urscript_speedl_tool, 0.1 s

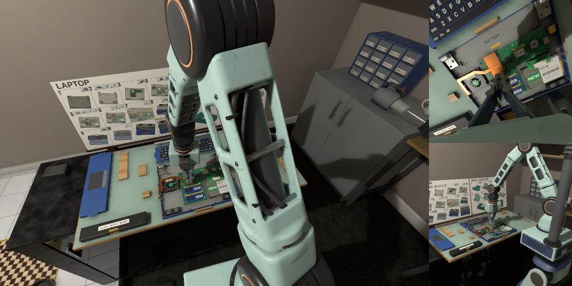R -96 626 413, 0 100 0, 100 0 7, 0. Base. Camera 685, 0 72 69, 100 0 0

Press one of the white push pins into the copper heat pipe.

speedl(in_tool([0.027, 0.111, -0.061, 0.00, 0.00, 0.04]), a=5)
rq_move(212)
set_base([0.000, 0.000, 0.00])
